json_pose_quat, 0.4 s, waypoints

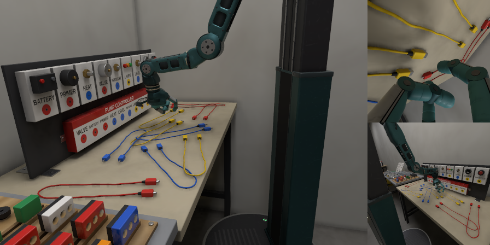R 388 -216 62, -36 -61 -71, -36 -61 71, 33, tips 0 27 114, 21 12 152, -21 12 152. Base. Camera 300 960 372, 2 -95 -30, -100 0 -5
{"arm": {"position": [0.388, -0.216, 0.062], "rotation": [0.369, 0.891, -0.244, -0.103], "gripper": 0.033, "thumb": [0.000, 0.027, 0.114], "index": [0.021, 0.012, 0.152], "middle": [-0.021, 0.012, 0.152]}, "base": [0.000, 0.000, 0.000]}

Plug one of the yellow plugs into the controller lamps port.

{"arm": {"position": [0.389, -0.219, 0.009], "rotation": [0.368, 0.890, -0.248, -0.104], "thumb": [0.000, 0.027, 0.113], "index": [0.020, 0.012, 0.152], "middle": [-0.020, 0.012, 0.152]}, "base": [0.000, 0.000, -0.001]}
